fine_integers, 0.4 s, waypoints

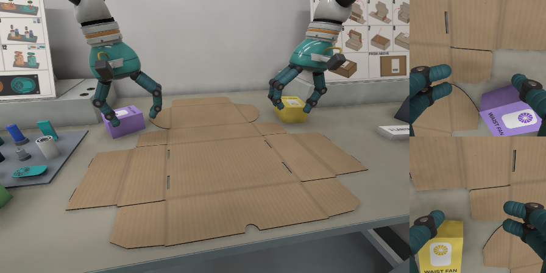R 610 -219 76, -2 14 -99, -14 98 14, 68, tips 0 -49 146, 12 36 139, -12 36 139. L 553 154 75, 3 -14 -99, -16 98 -15, 70, tips 0 49 145, 12 -37 139, -12 -37 139. Base. Head 0 33. Camera 197 0 252, 84 0 -55, 0 -100 0
60988,-21851,7562,2240,-31142,-2229,6813,0,-4895,14580,1151,3628,13875,-1152,3628,13875,55307,15399,7534,-2480,31092,-2265,6962,0,4950,14534,1151,-3723,13908,-1152,-3722,13908,0,0,0,3,5790

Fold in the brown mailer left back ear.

61090,-21852,7162,2225,-31248,-2219,4418,0,-3073,13002,1151,2790,13072,-1152,2790,13072,55438,15393,7124,-2442,30966,-2106,4435,0,3010,12991,1151,-2818,13059,-1151,-2818,13059,-7,-8,1,-62,5676
